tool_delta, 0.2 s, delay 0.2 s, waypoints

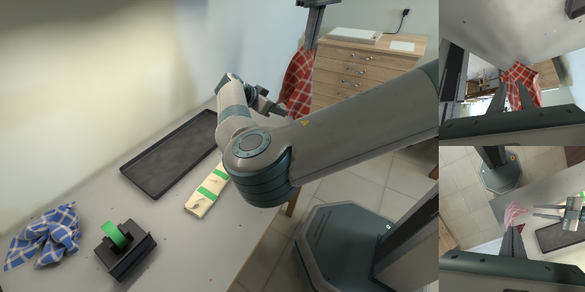R 289 242 749, 0 100 1, -93 1 -38, 2. L 201 434 657, 72 57 40, -49 0 87, 30. Base. Camera 1378, -3 67 74, 100 5 0

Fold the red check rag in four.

R500500499500500501498 L496500540499500499498 B500499500
